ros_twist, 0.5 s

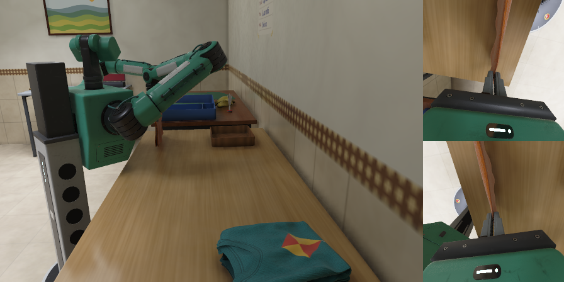R 336 10 157, 0 1 -100, 80 -60 -1, 5. L 482 209 156, -1 0 -100, -80 60 0, 5. Base. Camera -428 -1305 497, 62 73 -29, 76 -65 -2

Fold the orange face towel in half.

right_twist: {linear: {x: 0.029, y: -0.021, z: -0.032}, angular: {x: 0.04, y: 0.04, z: 0.00}}
right_gripper: {position: 0.000}
left_twist: {linear: {x: 0.029, y: -0.024, z: -0.031}, angular: {x: 0.04, y: 0.03, z: 0.01}}
left_gripper: {position: 0.000}
cmd_vel: {linear: {x: 0.000, y: 0.000}, angular: {z: 0.000}}
